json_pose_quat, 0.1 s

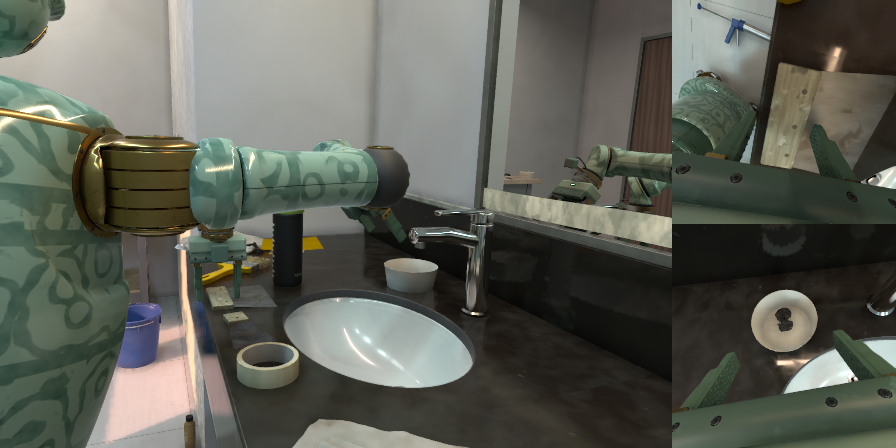R 646 -481 140, 39 -52 -76, -79 -61 1, 110. L 505 -146 18, 0 1 -100, 47 -88 0, 64. Camera -408 -507 347, 98 12 -18, 13 -99 2
{"right": {"position": [0.646, -0.481, 0.140], "rotation": [0.155, 0.842, -0.415, 0.309], "gripper": 0.110}, "left": {"position": [0.505, -0.146, 0.018], "rotation": [0.002, -0.971, -0.240, -0.003], "gripper": 0.064}}

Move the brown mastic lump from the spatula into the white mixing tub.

{"right": {"rotation": [0.155, 0.842, -0.414, 0.309]}, "left": {"position": [0.504, -0.146, 0.027], "gripper": 0.069}}
